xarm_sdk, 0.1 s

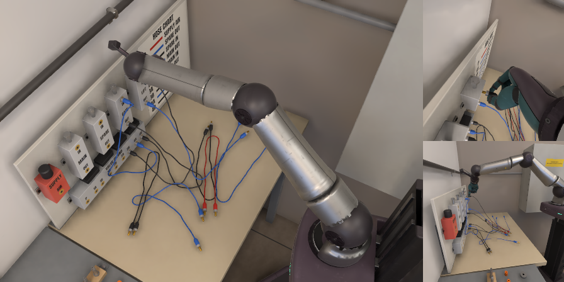R 694 -364 314, 33 -12 -94, -31 -95 1, 2, tips 14 33 124, 16 56 126, 7 45 63, -11 43 56, -22 42 51. Base. Camera 245 507 1280, 16 -57 -80, -96 -27 0
arm.set_servo_cartesian([694.2, -364.3, 313.7, 179.5, -20.7, -18.0])
arm.set_gripper_position(22)
arm.move_thumb(13.9, 33.4, 124.4)
arm.move_index(15.9, 56.2, 125.9)
arm.move_middle(6.6, 45.4, 63.0)
arm.move_ring(-10.6, 43.0, 56.2)
arm.move_little(-22.3, 42.0, 51.0)
base.move(0.0, 0.0, 0.0)

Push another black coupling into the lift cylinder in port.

arm.set_servo_cartesian([696.6, -363.5, 313.8, 179.7, -20.9, -19.3])
arm.set_gripper_position(0)
arm.move_thumb(17.4, 51.3, 119.0)
arm.move_index(19.0, 37.7, 118.5)
arm.move_middle(6.6, 45.4, 62.8)
arm.move_ring(-10.7, 43.0, 56.1)
arm.move_little(-21.4, 41.5, 51.1)
base.move(0.1, 0.0, 0.0)
